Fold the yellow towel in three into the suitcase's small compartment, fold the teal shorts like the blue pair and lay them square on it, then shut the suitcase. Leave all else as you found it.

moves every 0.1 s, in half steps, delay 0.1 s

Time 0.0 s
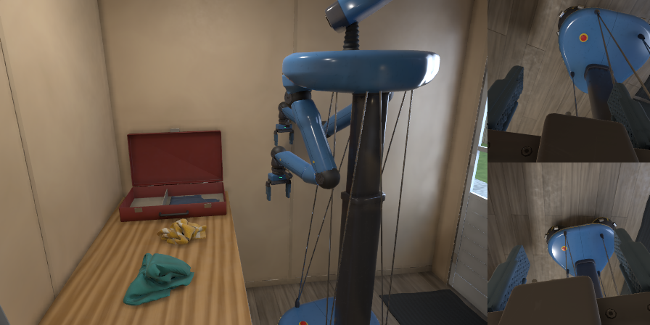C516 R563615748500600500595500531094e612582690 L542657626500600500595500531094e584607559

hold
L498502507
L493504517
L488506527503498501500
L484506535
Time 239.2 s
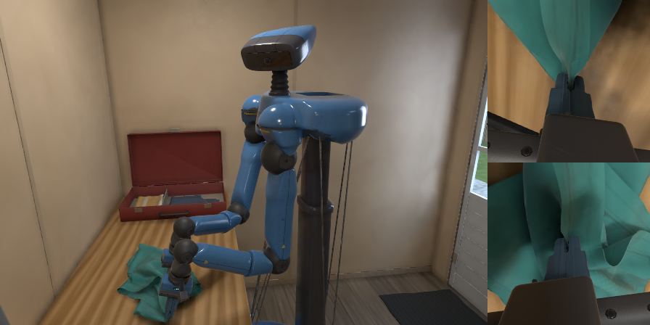C516 R428690505470595496410471469002e492650570 L436690466470595497595530514005e526658493

R500500500500500500540
R500500500500500500540
R500498500500500500531
hold
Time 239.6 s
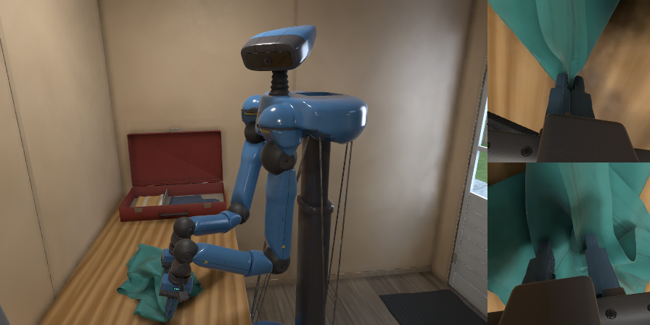C516 R428690505470595496410471469050e492650570 L436690466470595497595530514005e526658493

hold
R500500500
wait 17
R501488502500500500506
R501476502
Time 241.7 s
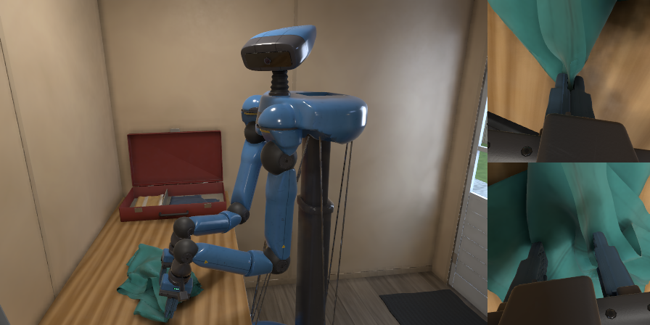C516 R428689505470595496410471469052e492650570 L436690466470595497595530514005e526658493

R499464504499502503500
R497454505499502504500
R497446509500500506500
R496444514500500506500
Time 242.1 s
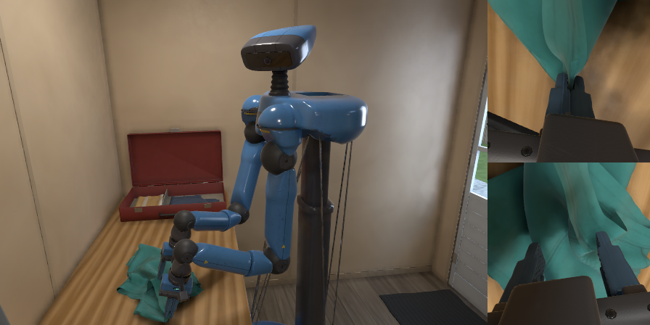C516 R428680506468595496410469469058e492649570 L436690466470595497595530514005e526658493

R494450519499502504500
R490454520499504504500
R487458525502504506500
R485460530502504506500
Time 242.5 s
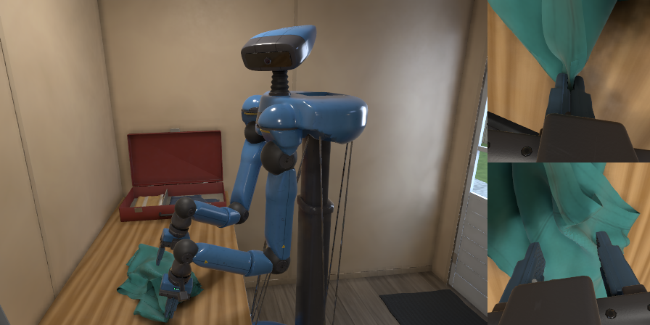C516 R426669510464593496411465471058e491649570 L436690466470595497595530514005e526658493

R482460535499504504500
R478460541499504504500
R473464547499504504500
R471466552500504506500
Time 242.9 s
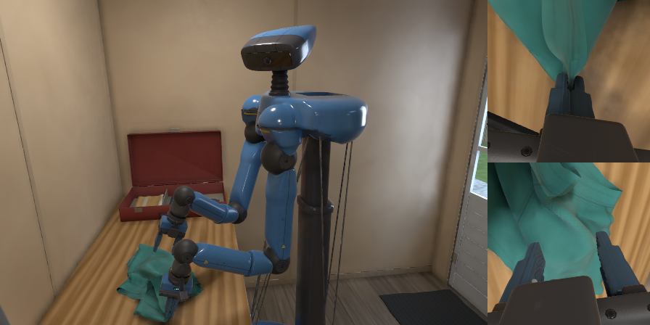C516 R422660519461592497412461474058e489649572 L437690466470595497595530514005e526658493

R470468556500504506500
R467470559499504504500
R462474563501504504500
R459478568502506506500
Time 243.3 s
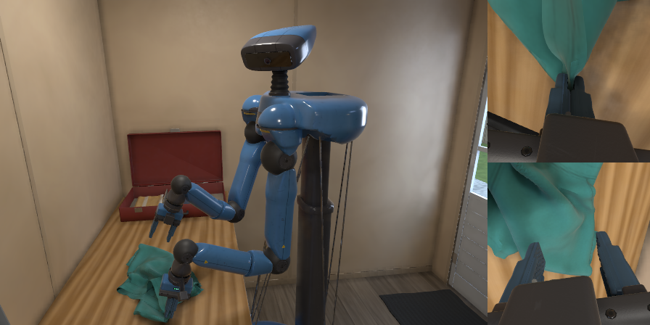C516 R414654532457590498412458477058e486650576 L437690466470595497595530514005e526658493

R458482571500506506500
R459486573499504504500
R460490566499502504500
R466494557499502504500
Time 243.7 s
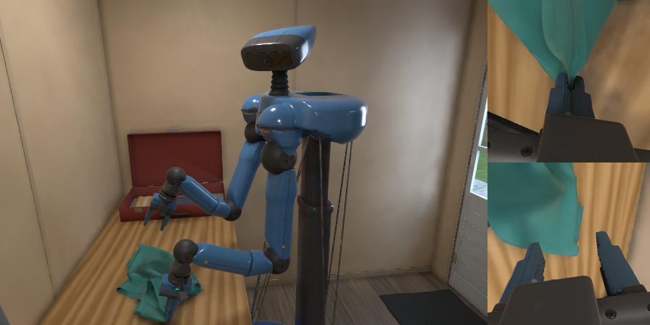C516 R405650547454589499413455480058e483650581 L436690466470595497595530514005e526658493

R474496544
R482498529501502502500
R492498515
hold
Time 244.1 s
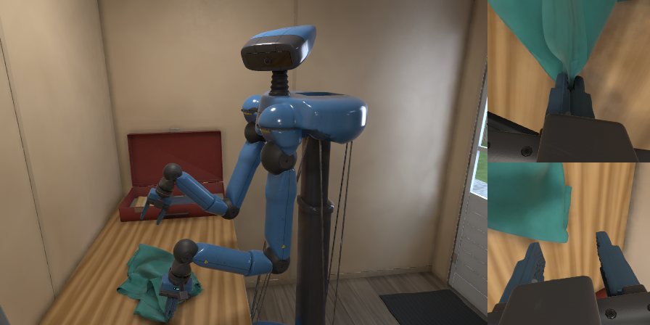C516 R400649556452588499414453481058e482650584 L436690466470595497595530514005e526658493

R500500500
hold
hold
R499500496502496499500
R497502490504492499500
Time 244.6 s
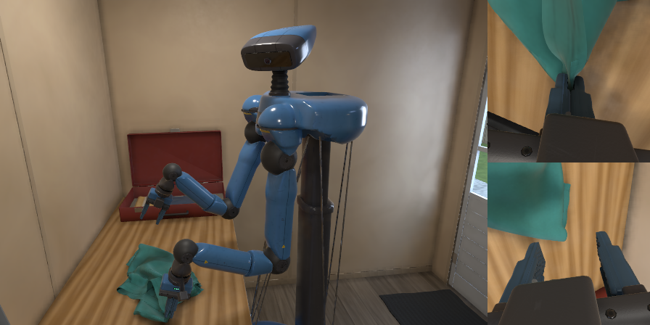C516 R399649556452588499414453480058e481650584 L436690466470595497595530514005e526658493

R495506485506488498500
R494508481508484498500
R490510476510478497500
R489512472509474495500
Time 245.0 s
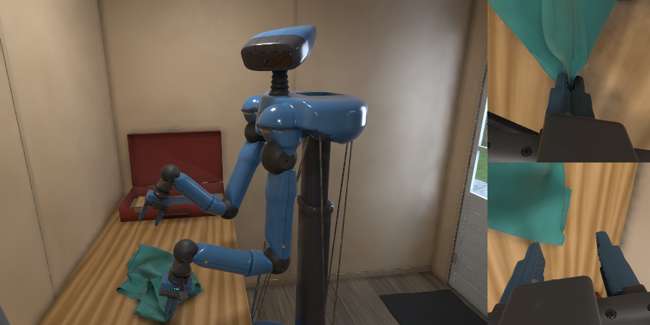C516 R398651553454589499416456469058e480649582 L436690466470595497595530514005e526658493

R488514470511472494500
R488514470513470496500
R490518470513468496500
R489518468511468494500
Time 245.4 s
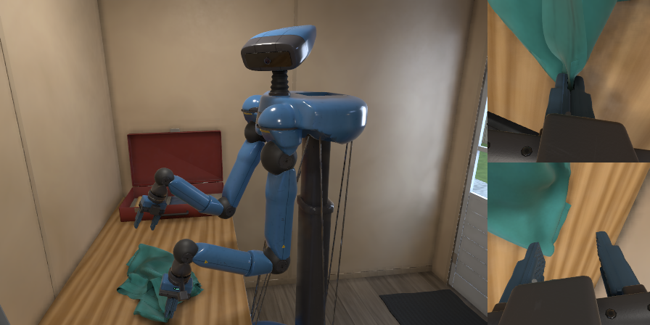C516 R395654546458591497424463447058e477647579 L436690466470595497595530514005e526658493

R489518468511470494500
R490520470513470494500
R491520471513468496500
R491520471511468496500
